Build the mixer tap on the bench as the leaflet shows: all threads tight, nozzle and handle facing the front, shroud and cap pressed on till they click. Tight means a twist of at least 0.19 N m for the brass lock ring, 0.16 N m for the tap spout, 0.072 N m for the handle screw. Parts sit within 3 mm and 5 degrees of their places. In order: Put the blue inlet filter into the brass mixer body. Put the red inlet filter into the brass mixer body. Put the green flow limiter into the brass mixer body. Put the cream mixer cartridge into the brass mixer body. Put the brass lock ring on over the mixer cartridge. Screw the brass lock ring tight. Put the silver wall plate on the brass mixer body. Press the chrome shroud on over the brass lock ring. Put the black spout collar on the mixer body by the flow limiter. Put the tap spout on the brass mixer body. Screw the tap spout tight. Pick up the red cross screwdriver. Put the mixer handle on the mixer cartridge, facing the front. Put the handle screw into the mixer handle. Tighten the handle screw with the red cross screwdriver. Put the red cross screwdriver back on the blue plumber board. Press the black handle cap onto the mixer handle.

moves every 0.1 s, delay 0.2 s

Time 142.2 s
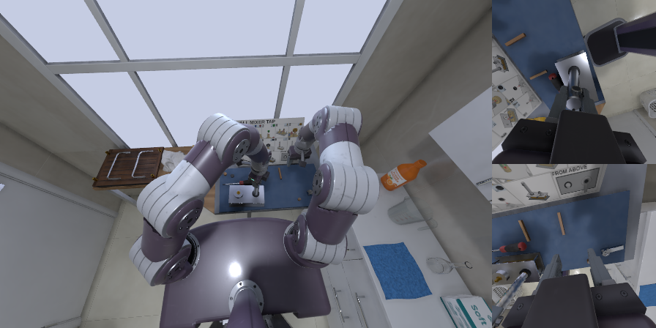C558 R561686359500600500600500506052e552573317 L509681332500600500431500427027e485566300

L500499498500554499500
L499499498500548499500
L499499498499538499500
L499499498499524500532
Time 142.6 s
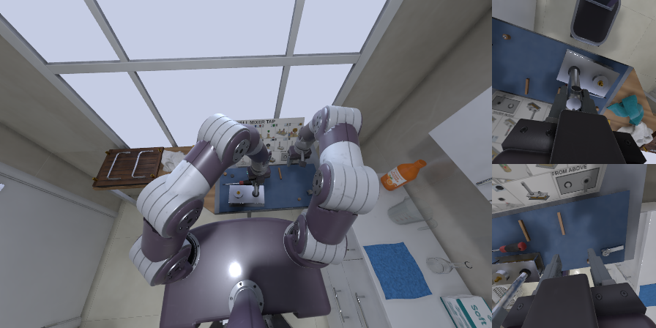C558 R561686359500600500600500506052e552573317 L510681332500600501400500501027e485566300

L499499497500511500500
L499499498
hold
L499499499499489499500
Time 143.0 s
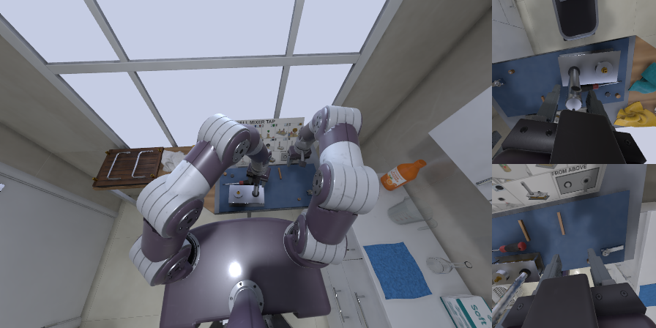C558 R561686359500600500600500506052e552573317 L509681332499600501405499532059e485566300

L499499499500468499500
L499499499500454500500
L499499498500450501500
L499499499500448501500
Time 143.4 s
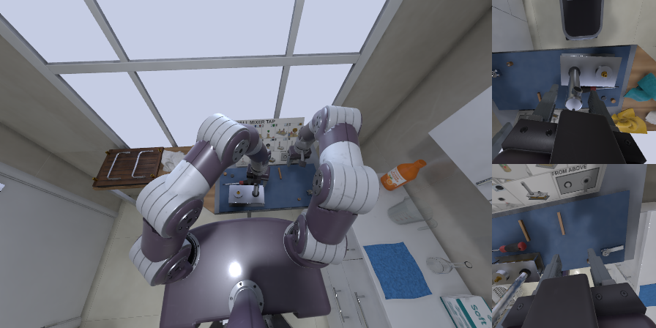C558 R561686359500600500600500506052e552573317 L509681332500600500400500500059e485566300

L499499499500448500500
L499499499500449500500
L499499499500449500500
L499499499500449500500
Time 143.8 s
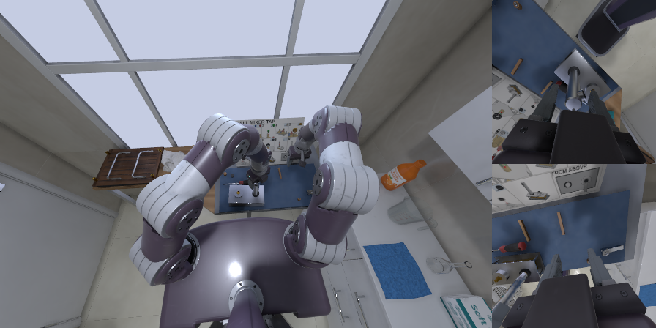C558 R561686359500600500600500506052e552573317 L509681332500600500430500428059e485566300

L499499498500449500500
L499500498500449500500
L499500499500448500500
L499499499500448500500
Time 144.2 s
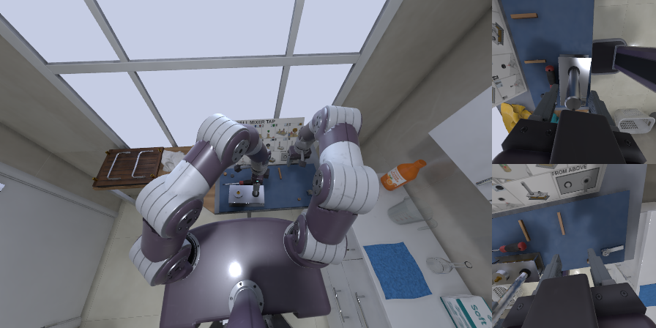C558 R561686359500600500600500506052e552573317 L509681332500600500502500400059e485566300

L499499499499449500500
L499499499499449500500
L499499499500449501500
L499499499500459501500
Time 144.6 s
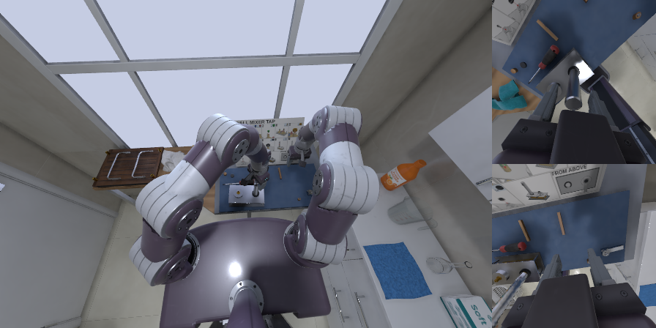C558 R561686359500600500600500506052e552573317 L509681332500600500574500432059e485566300

L499499498500479500500
hold
hold
L499499499500501500460
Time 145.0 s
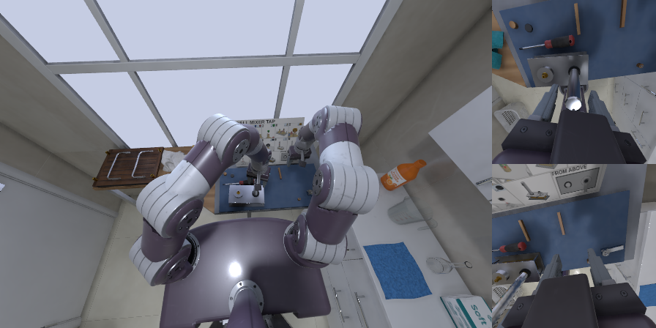C558 R561686359500600500600500506052e552573317 L509681332500600500597500475059e485566300

L499499499500501500460
L499499499500500500477
hold
L499499499500510499500
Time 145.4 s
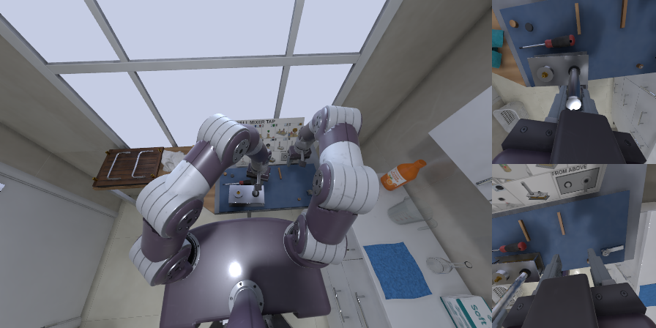C558 R561686359500600500600500506052e552573317 L509681332500600500597500474027e485566300

L499500499500531499500
L500500499500546499500
L500500499500551499500
L500500499500552499500
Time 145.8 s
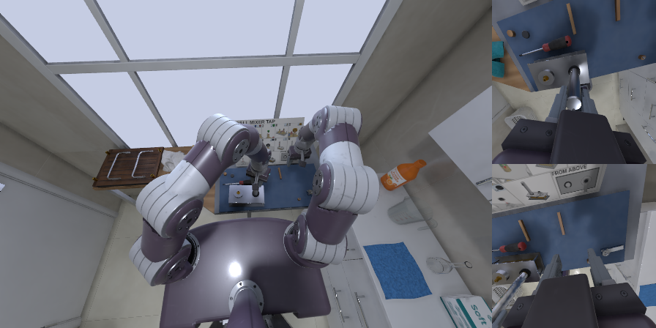C558 R561685359500600500600500506052e552573317 L509681332499600500584500445027e485567300

L500500499500551499500
L500500499500551499500
L500499498500551499500
L500499498500552499500
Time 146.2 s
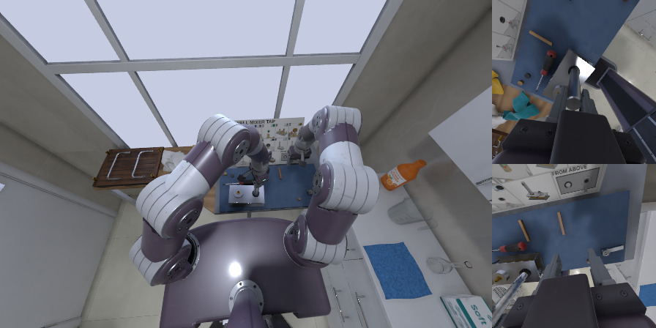C558 R561686359500600500600500506052e552573317 L509681332499600500519500402027e485567300

L500499498499552499500
L500499498499551499500
L500499498499551499500
L500499498499552499500
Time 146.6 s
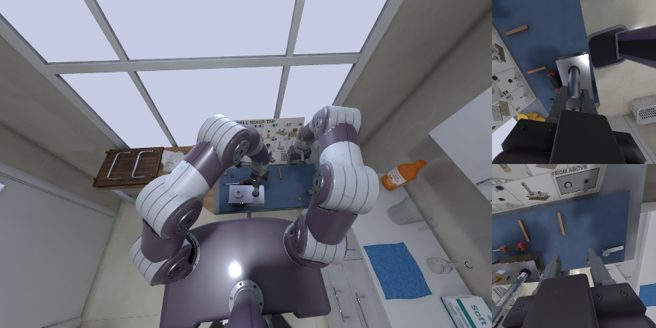C558 R561686359500600500600500506052e552573317 L509681332499600501443500418027e485567300

L499499498499551499500
L499499498499551499500
L499499498500552499500
L499499498500541499500
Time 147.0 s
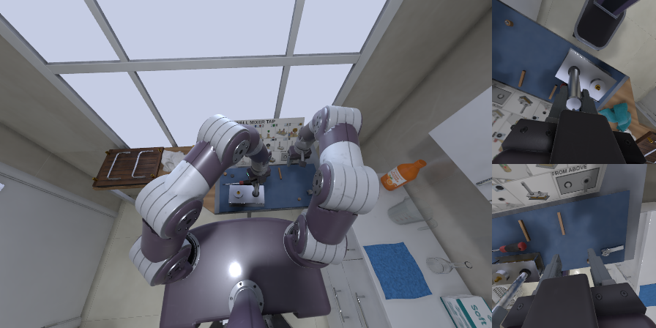C558 R561686359500600500600500506052e552573317 L509681332500600500401500484027e485567300

L499499498499520499500
hold
hold
L499499498500500500532
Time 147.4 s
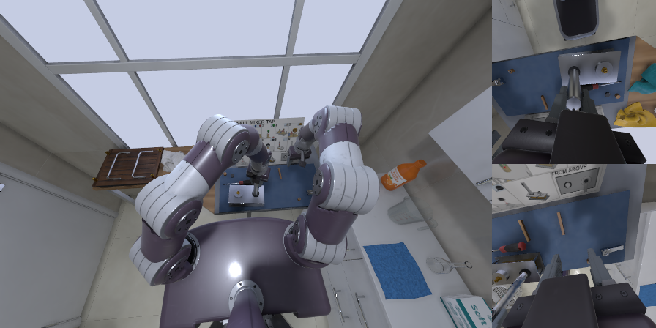C558 R561686359500600500600500506052e552573317 L509681332500600500405500531027e485567300

hold
hold
hold
L499499499500498499500
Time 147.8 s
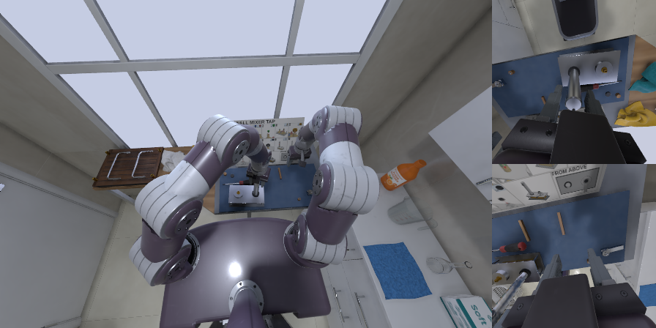C558 R561685359500600500600500506052e552573317 L509681332499600500405499531059e485567300

L499500499500480499500
L499500499500460500500
Re500501499 L499499499500452501500e503499503
L500499499500450500500
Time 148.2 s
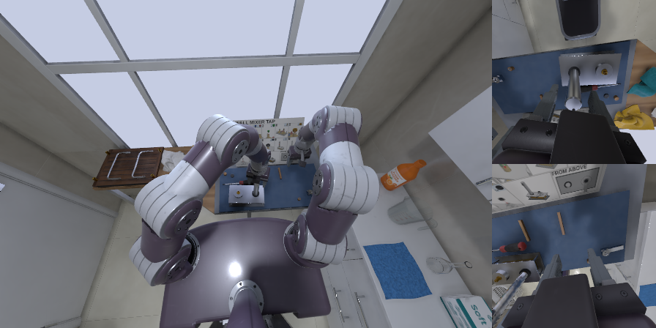C558 R561686359500600500600500506052e552573317 L509681332500600500400500510059e485567300

L500499498500450500500
L499499498500450500500
L499499499500450500500
L498500499499450500500
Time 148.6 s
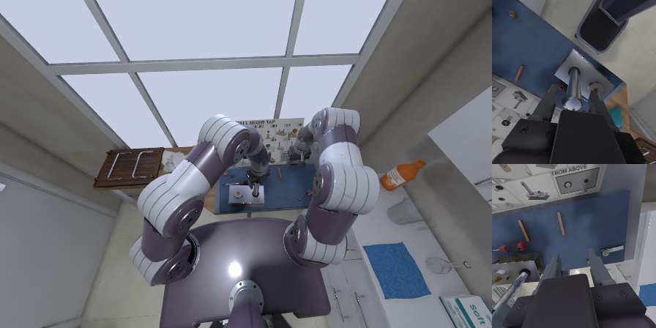C558 R561687359500600500600500506052e552574317 L510682332500600500422500438059e485567300

L498499499500449500500
L499499499500450501500
L499499498500450501500
L499499498500450500500
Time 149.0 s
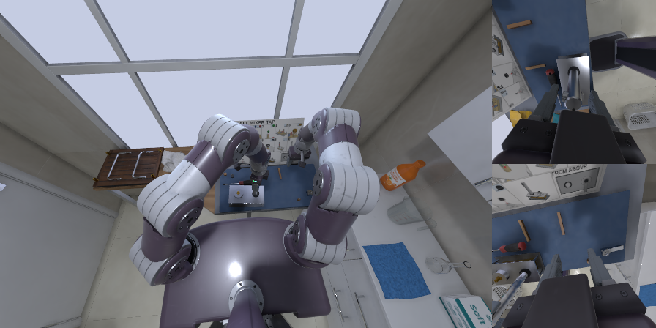C558 R561686359500600500600500506052e552574317 L509682332500600500489500401059e485567300

L499499499500450500500
L499499499500450500500
L499499499500450500500
L499499499500452500500
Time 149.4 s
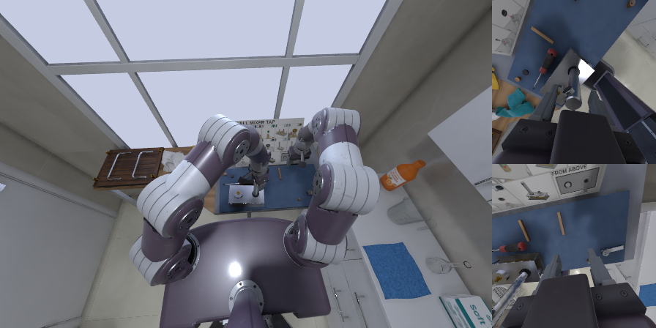C558 R561686359500600500600500506052e552574317 L509682332500600500562500421059e485567300

L499500499500469500500
hold
hold
L499499499500500500460
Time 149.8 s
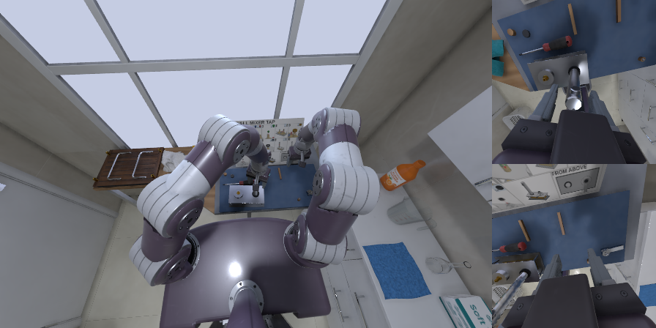C558 R561686359500600500600500506052e552574317 L509682332500600500594500467059e485567301

L499499499500500500460
L499499499500500500464
hold
L499499499500503499500
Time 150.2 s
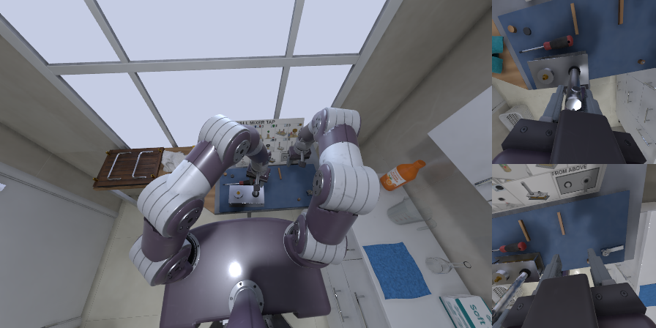C558 R561686359500600500600500506052e552574317 L509682332500600500594500467028e485567301

L499499499500521499500
L499499499500542499500
L499499498500552499500
L500499498500554499500
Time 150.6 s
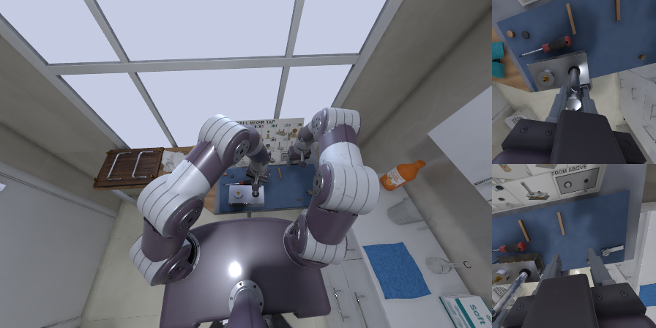C558 R561686359500600500600500506052e552574317 L509682332500600500584500446027e485567301

L500499498500554499500
L499499498500554499500
L500499498500554499500
L500499498499554499500
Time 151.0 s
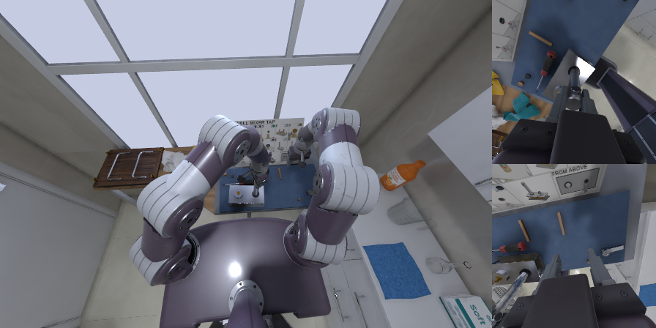C558 R561686359500600500600500506052e552574316 L509682332499600500517501401027e486567300

L499499498499554499500
L499499498499554499500
L499499498499554499500
L499499498499554499500
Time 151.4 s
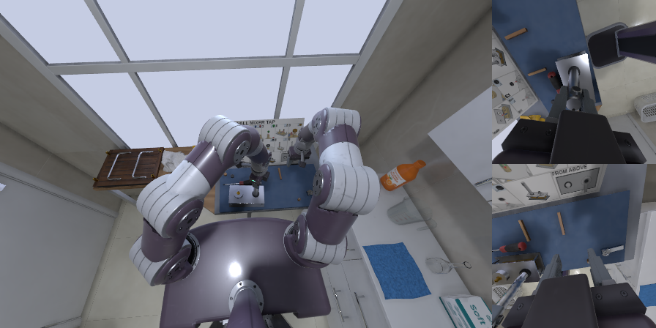C558 R561686359500600500600500506052e552574316 L509682332500600501438500422027e485567300

L499499498499554499500
L499499498500552499500
L499499498500542500500
L499499498500530500532
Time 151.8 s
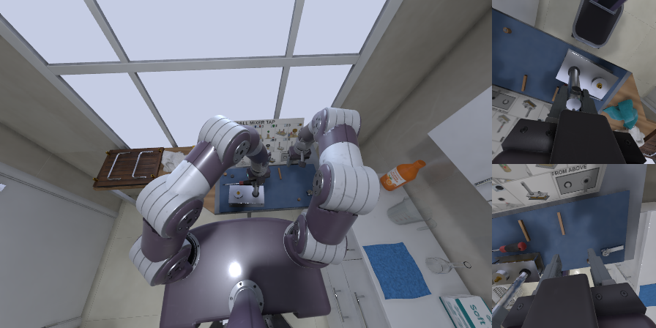C558 R561686359500600500600500506052e552574316 L509682332500600500400500493027e485568300

L499499498500516499500
hold
L499499499500500500500
L499499499500498500500
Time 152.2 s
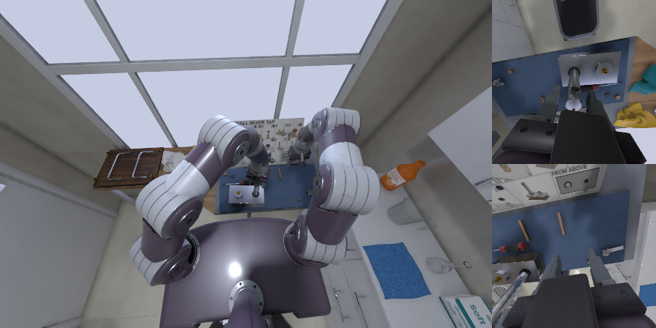C558 R561686359500600500600500506052e552574317 L509682332500600500405500531059e485567300

L499499499500480500500
L499499499500459500500
L499499499500451500500
L499499499500449500500
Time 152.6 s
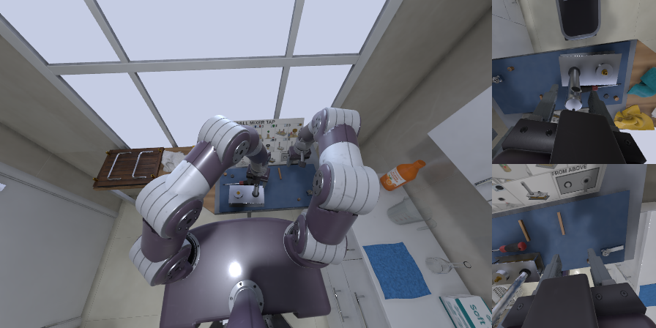C558 R561686359500600500600500506052e552574317 L509682332500600500400500509059e485567300

L499499499500449500500
L499499499499449501500
L499499499499449501500
L500499499500449500500
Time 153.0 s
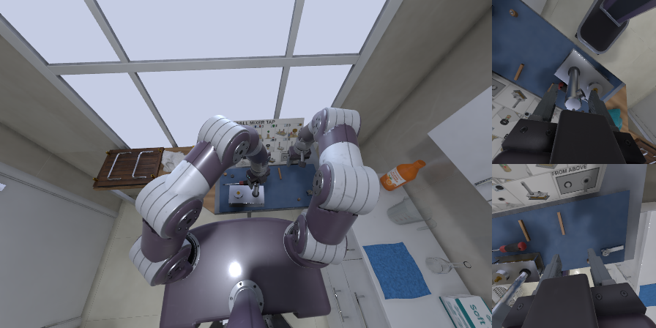C558 R561686359500600500600500506052e552574317 L509682332500600500423500436059e485568300

L499499498500449500500
L499499498500449500500
L499499499500449500500
L499500499500449501500
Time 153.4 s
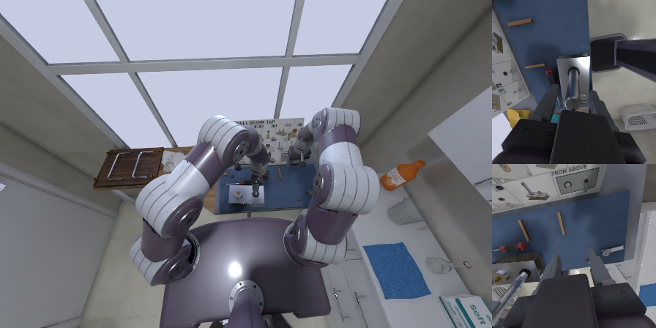C558 R561686359500600500600500506052e552574317 L509682332500600500492500400059e485567300

L499500499500449501500
L499499499500449500500
L499499499500449500500
L499499499500451500500
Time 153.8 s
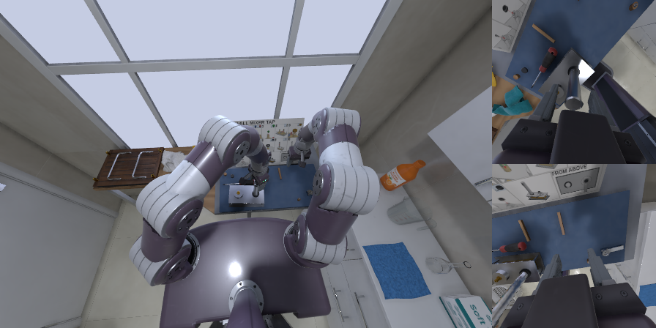C558 R561686359500600500600500506052e552574317 L509682332500600500565500424059e485568300

L499499499500469500500
L499499499500489500500
hold
L499499498500501500460
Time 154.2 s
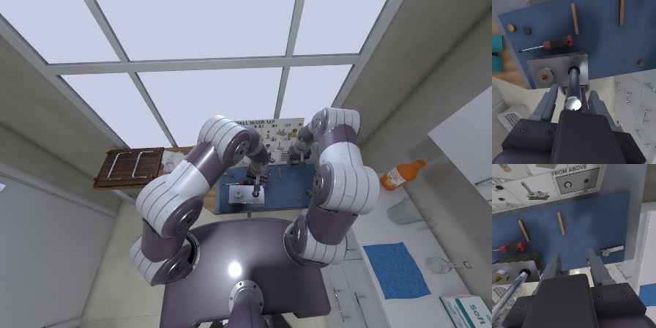C558 R561686359500600500600500506052e552574317 L509682332500600500596500472059e485568300

L499499498500501500460
L499499499500500500474
hold
L499499499500503500500
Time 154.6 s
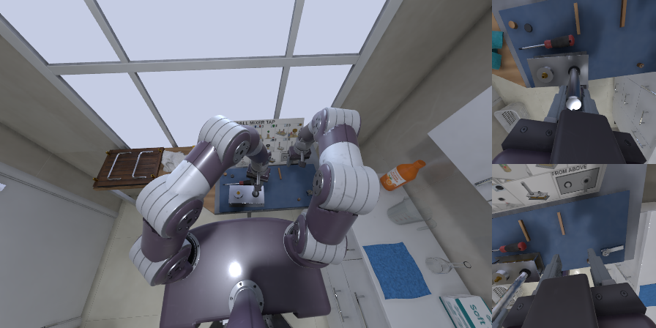C558 R561686359500600500600500506052e552574317 L509682332500600500596500472027e485568300

L499499499500520499500
L499499499500540499500
L499499499500549499500
L500499499500551499500
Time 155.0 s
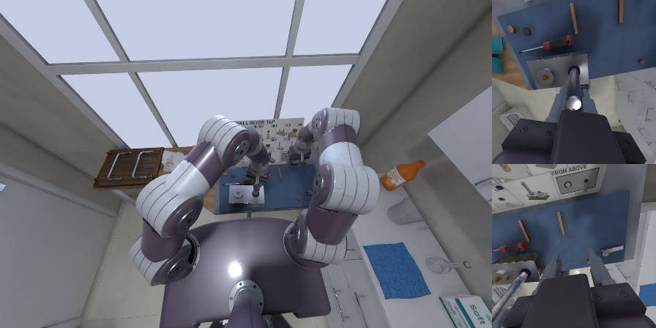C558 R561686359500600500600500506052e552574317 L509682332500600500588500452028e485568300

L500499499500551499500
L500499499500551499500
L500499498500551499500
L500499498500551499500
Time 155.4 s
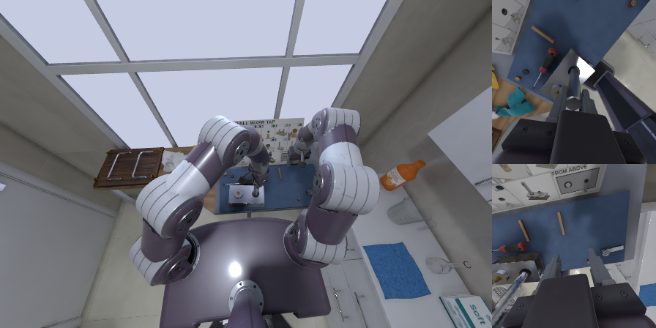C558 R561686359500600500600500506052e552574317 L509682332499600500528500404028e486568300

L500499498499551499500
L500499498499551499500
L500499498499551499500
L499499498499551499500
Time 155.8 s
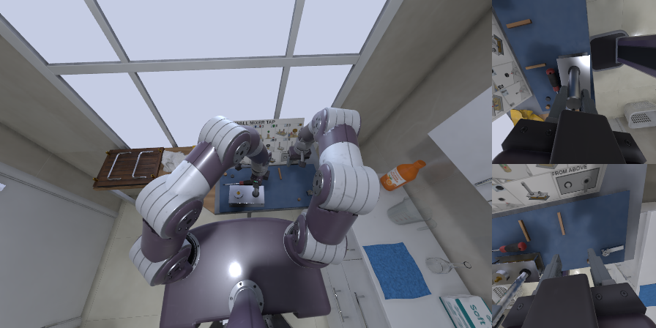C558 R561686359500600500600500506052e552574316 L510682332499600501451500413028e486568300

L499499498499551499500
L499499498499551499500
L499499498499551499500
L499499498500549499500
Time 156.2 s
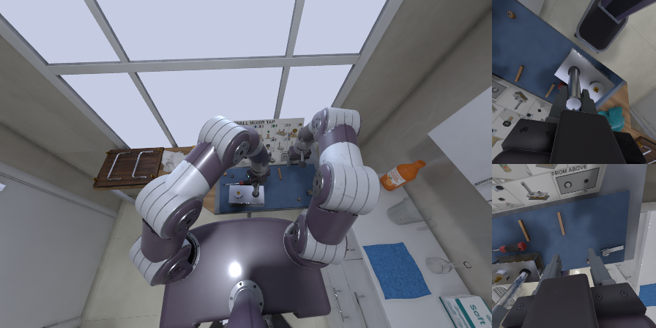C558 R561686359500600500600500506052e552574317 L509683332500600500403500474028e485568300

L499499498500531499500
L499499498499511500500
hold
hold
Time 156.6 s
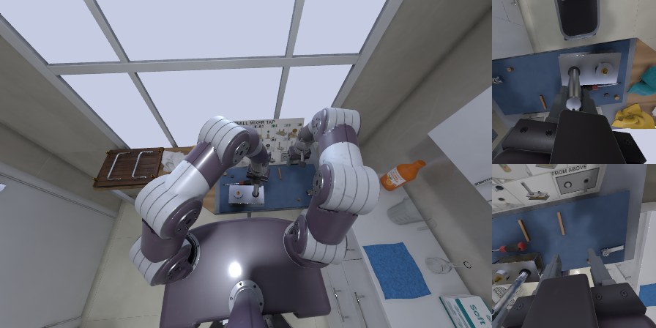C558 R561686359500600500600500506052e552574316 L509683332500600500405499531028e485568300

L499499498500500499532
hold
hold
hold
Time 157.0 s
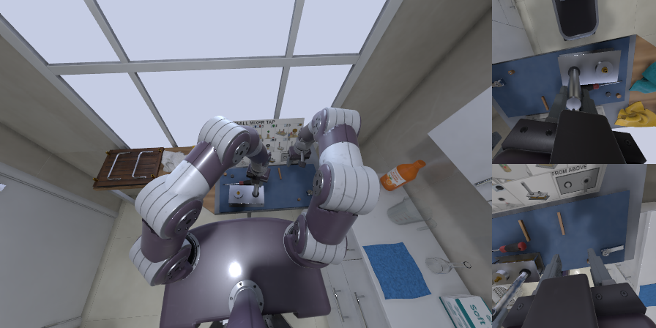C558 R561686359500600500600500506052e552574316 L509683332500600501405500532048e485568300

L499499499499497500500
L499499499500480500500
L499500499500460500500
L499499499500451500500
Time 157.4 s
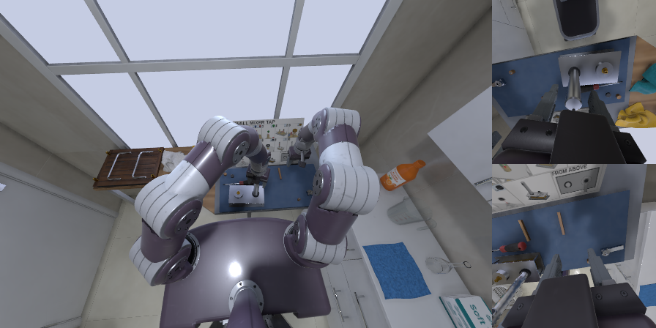C558 R561686359500600500600500506052e552574317 L509683332500600500403500525060e485568300

L499499499500449501500
L500499498500449501500
L500499499500449500500
L499499499500449500500
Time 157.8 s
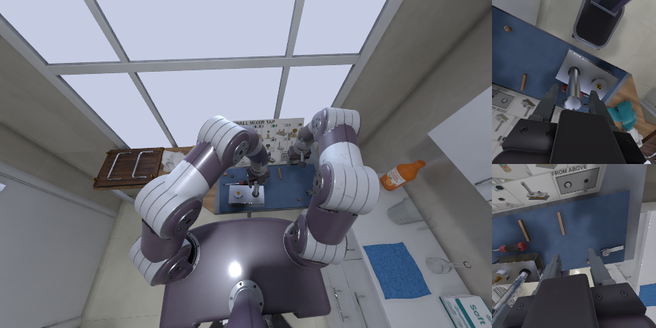C558 R561686359500600500600500506052e552574317 L509683332500600500412500453060e485568300

L498499499500448500500
L499499499500449500500
L499499499500449500500
L499500498500449500500
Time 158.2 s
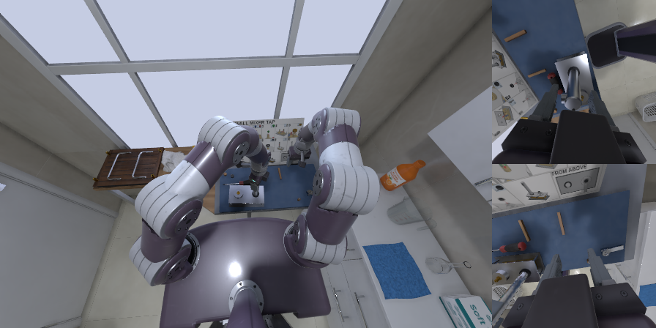C558 R561686359500600500600500506052e552574317 L509682332500600500473500404060e485568300

L499500498500449500500
L499499499499449500500
L499499499499449500500
L499499499500449501500
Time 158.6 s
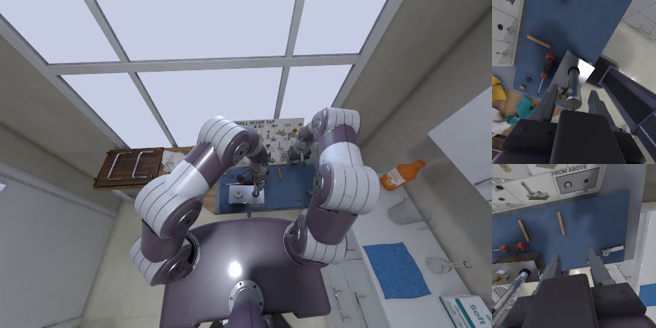C558 R561686359500600500600500506052e552574317 L509683332500600500549500413060e485568300

L499499499500452501500
L499499499500469500500
hold
hold
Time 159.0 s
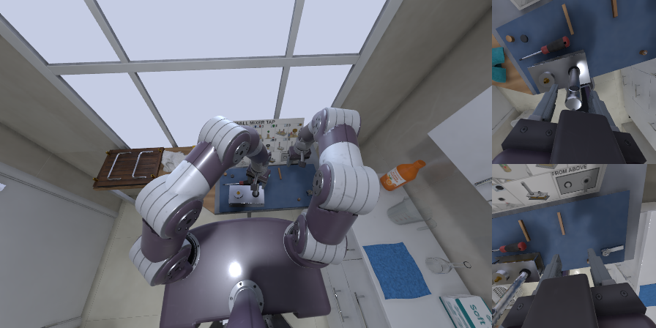C558 R561686359500600500600500506052e552574317 L509683332500600500595500468060e485568300

L499499499500500500460
L499499499500500500460
L499499498500500500464
L499499498
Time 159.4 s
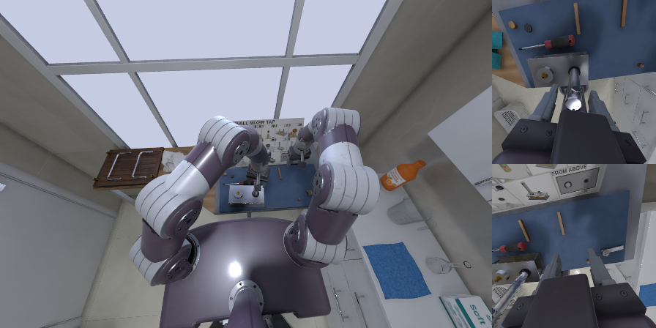C558 R561686359500600500600500506052e552574317 L509683332500600500596500472039e485568300

L499499498500503499500
L499499498500520499500
L499499498500540499500
L499499498500549499500
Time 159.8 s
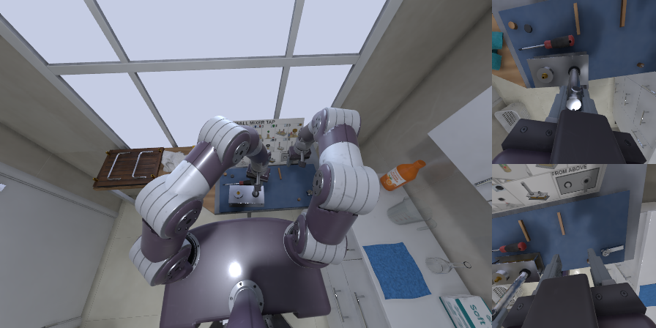C558 R561686359500600500600500506052e552574316 L509683332500600500594500466027e485568300

L499499498500551499500
L499499498500551499500
L499499498500551499500
L499499498500551499500
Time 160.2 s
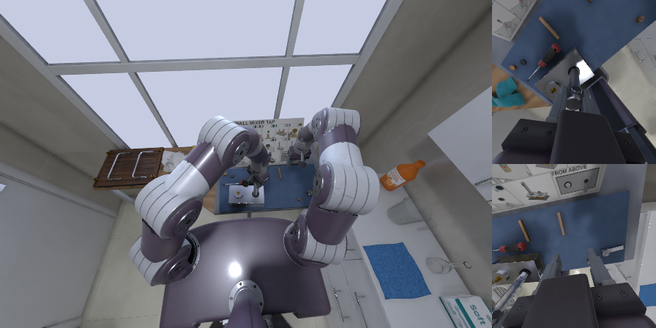C558 R561686359500600500600500506052e552574316 L509683332499600500546500411027e485568300

L499499498500551499500
L499499498499551499500
L499499498499551499500
L499499498499551499500
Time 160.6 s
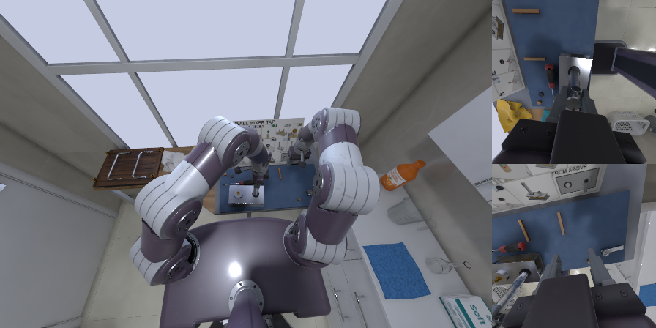C558 R561686359500600500600500506052e552574316 L509683332499600501469500405027e485568300

L499499498499551499500
L499499498499551499500
L499499498499551499500
L499499498500551499500
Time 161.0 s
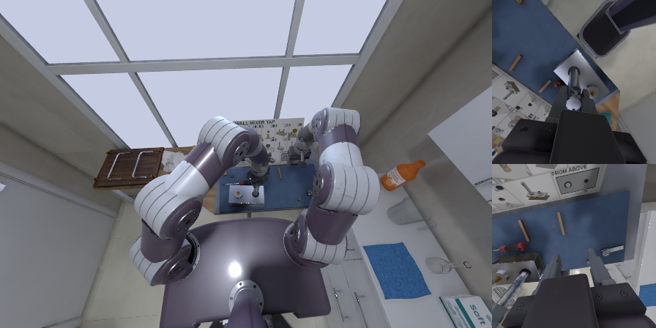C558 R561686359500600500600500506052e552574316 L509683332500600500411500455027e485568300

L499499498500549499500
L499499498500531500500
L499499498500511500500
hold
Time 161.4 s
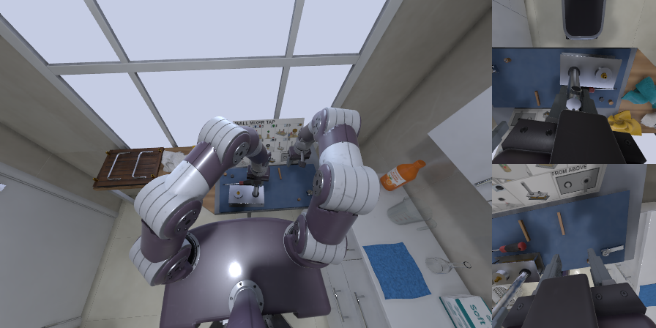C558 R561686359500600500600500506052e552574316 L509683332500600500404499527027e485568300

hold
L499499498500500499532
hold
hold
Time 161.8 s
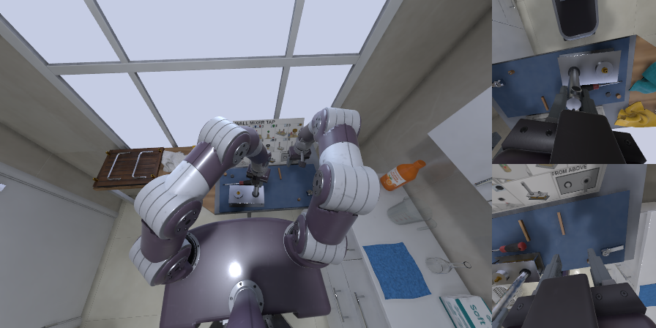C558 R561686359500600500600500506052e552574316 L509683332500600500405500531036e485568300

hold
L499499500500497500500
L499499500500480500500
L499499499500460500500
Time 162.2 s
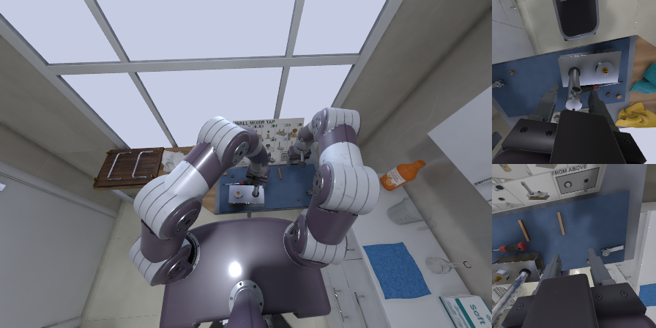C558 R561686359500600500600500506052e552574317 L509683332500600500404500530059e485568300

L499499498500451500500
L499500498500450500500
L499500499499450500500
L499499499499450500500
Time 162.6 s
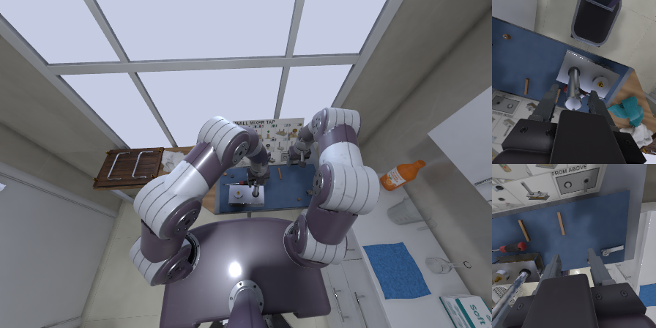C558 R561686359500600500600500506052e552574317 L509683332500600500407500462059e485568300

L499499499500450501500
L500499499500450501500
L500499499500449500500
L499499499500449500500
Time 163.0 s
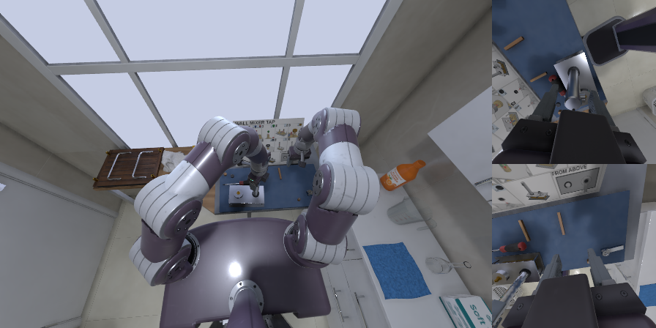C558 R561686359500600500600500506052e552574317 L509683332500600500461500408059e485568300

L498499499500450500500
L499499499500450500500
L499499498500450500500
L499499498500449500500
